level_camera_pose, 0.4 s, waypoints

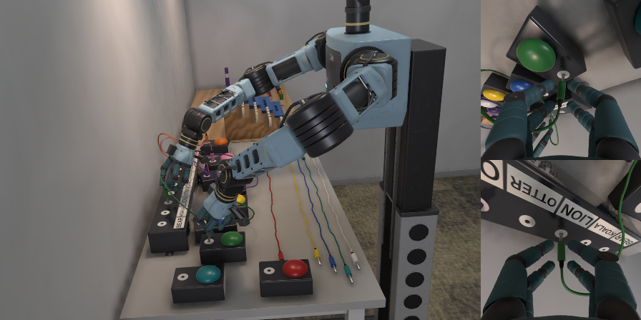R -269 577 1241, -47 84 -27, 51 1 -86, 19, tips 19 -17 131, 19 18 131, -19 18 132, -19 -17 131. L -124 600 1020, -36 85 39, -70 3 -71, 18, tips 19 17 131, 19 -17 131, -19 -17 131, -19 17 131. Base. Camera 705, -3 38 92, 100 8 0
R433644560453584473551501414019t500500500i500500500m500500500r500500500 L469650505464585539430503429018t500500500i500500500m500500500r500500500 B500500500

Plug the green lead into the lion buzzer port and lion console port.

R433644560453584473551501414007t500506499i500494499m500492499r500507499 L469650505464585539430503429005t500494500i500506499m500506500r500493500
